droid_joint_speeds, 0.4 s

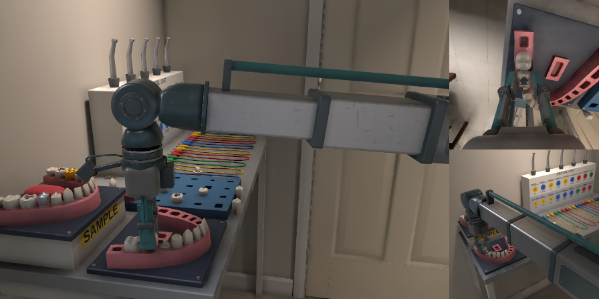R joints -12 95 143 144 0 -95 -3, 777 151 915, 0 0 -100, 26 -97 0, 24. Torso joints 584. Base. Camera 538 674 1241, 19 -94 -30, -98 -20 -1

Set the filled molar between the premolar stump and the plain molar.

[0.00, -0.01, 0.001, 0.001, 0.00, 0.01, 0.00, 0.84, -0.001, 0.000, 0.000, 0.000]
